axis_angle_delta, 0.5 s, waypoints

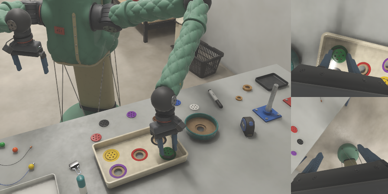R 638 73 228, 0 0 -100, 0 -100 0, 110. L 797 664 40, 22 15 -97, 57 -82 0, 44. Camera 1531 729 852, -78 -16 -61, -20 98 -1

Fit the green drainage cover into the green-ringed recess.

right position: 0.0 0.0 0.0; rotation: 0.74 -0.67 0.07 0.1
left position: -0.1 0.1 -1.1; rotation: 0.15 0.69 -0.71 0.8; gripper: 3.9
